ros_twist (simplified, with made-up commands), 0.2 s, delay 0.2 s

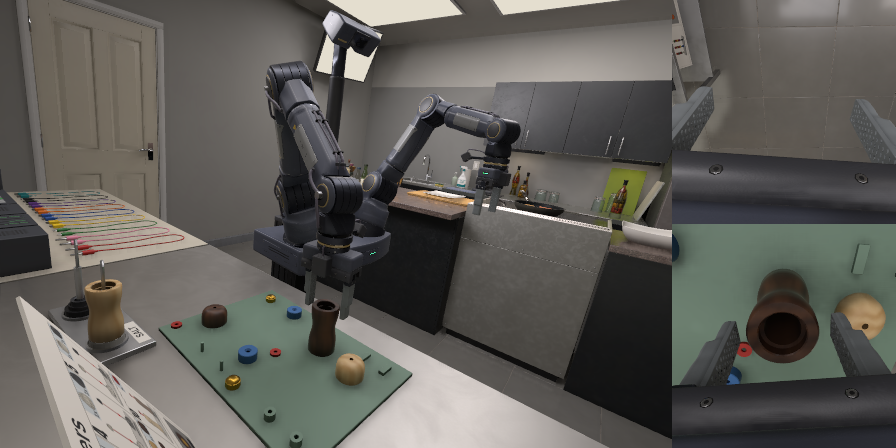R 424 -404 969, 0 0 -100, 97 23 0, 72. L 483 167 1139, 0 0 -100, 0 100 0, 110. Base. Camera 837 -842 1291, -67 70 -25, 70 70 11

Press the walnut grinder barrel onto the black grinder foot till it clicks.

right_twist: {linear: {x: -0.003, y: 0.000, z: -0.003}, angular: {x: 0.00, y: 0.00, z: 0.00}}
right_gripper: {position: 0.046}
left_twist: {linear: {x: 0.000, y: 0.000, z: 0.000}, angular: {x: 0.00, y: 0.00, z: 0.00}}
left_gripper: {position: 0.110}
cmd_vel: {linear: {x: 0.000, y: 0.000}, angular: {z: 0.00}}
